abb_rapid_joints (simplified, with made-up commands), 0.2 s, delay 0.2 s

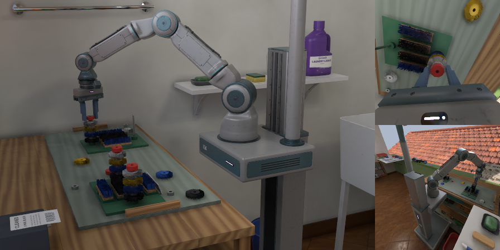R joints 43 42 12 79 -10 60 -138, 550 -351 1021, 0 -1 -100, 95 32 0, 41. Torso joints 574. Base. Camera 896 1451 1465, -38 -89 -26, -92 40 -2
MoveAbsJ [43.1,41.7,12.3,78.7,-9.9,60.3,-137.6], v10, fine, tool0;
g_MoveTo 41.5;
Set_torso [574.1];
Set_base [0.0,0.0,0.0];

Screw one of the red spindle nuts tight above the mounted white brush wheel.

MoveAbsJ [42.6,41.7,11.5,78.6,-9.4,60.3,-134.9], v20, fine, tool0;
g_MoveTo 1.5;
Set_base [-0.1,0.0,0.0];
